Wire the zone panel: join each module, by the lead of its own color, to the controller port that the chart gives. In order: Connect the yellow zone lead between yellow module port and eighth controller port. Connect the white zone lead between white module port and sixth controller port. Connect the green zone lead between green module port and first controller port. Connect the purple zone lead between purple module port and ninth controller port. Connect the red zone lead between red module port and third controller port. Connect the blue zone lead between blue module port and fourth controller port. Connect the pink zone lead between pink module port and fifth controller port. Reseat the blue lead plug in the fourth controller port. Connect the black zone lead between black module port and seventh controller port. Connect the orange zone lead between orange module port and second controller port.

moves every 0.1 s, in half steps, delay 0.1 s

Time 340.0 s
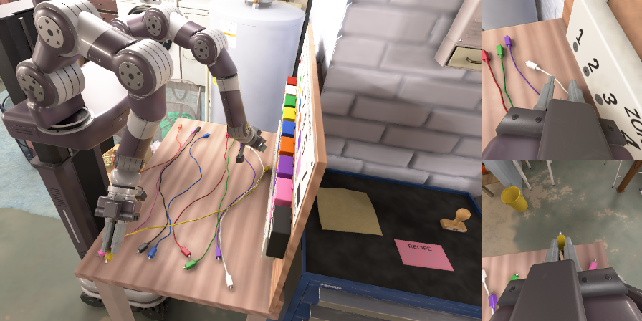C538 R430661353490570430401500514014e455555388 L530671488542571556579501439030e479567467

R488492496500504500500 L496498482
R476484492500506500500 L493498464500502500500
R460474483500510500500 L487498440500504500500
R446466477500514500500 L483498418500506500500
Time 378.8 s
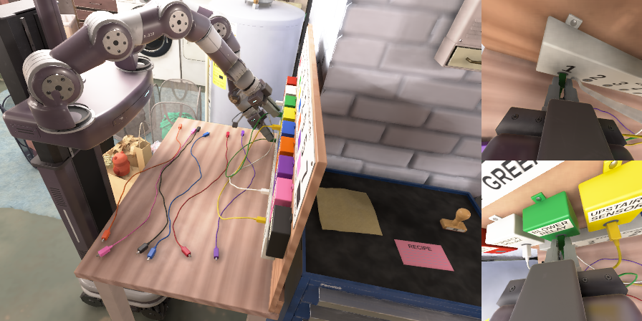C538 R542628487573568507484526405014e455546451 L543671503566569471484475405013e481566515

R494496498500500500517 L494496498500500500517
hold
hold
hold
hold
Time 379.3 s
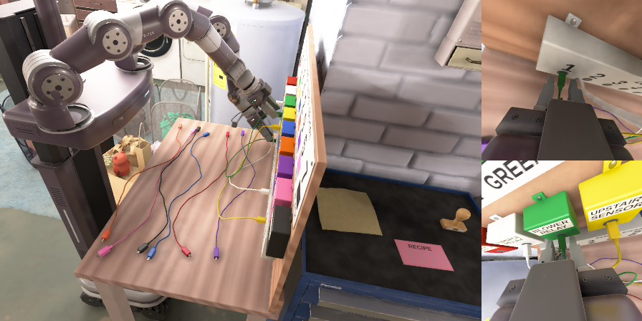C538 R541628487573568506484526405031e455546451 L543671503566569471484475405030e481566515

R488494500 L490490500
R470482503 L476476504
R444472499500506500500 L452464507500498500500
R420472491498512500500 L428456513500494498500
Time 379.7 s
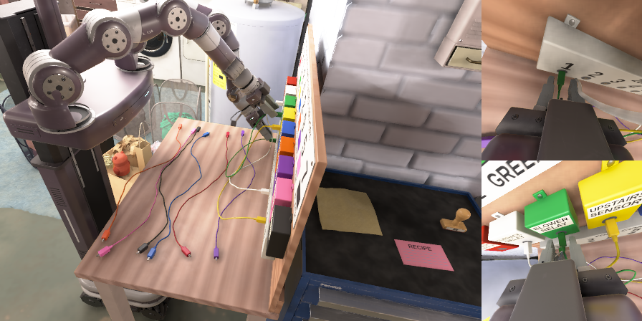C538 R537626488573568506484526405031e451541451 L540668504566569471485475404030e478560516

R410480474496520500500 L412460516502492498500
R409492458494528502500 L404472520504488498500
R415504440494532504500 L404480522504486500500
R423510425492534504500 L402482524504484500500
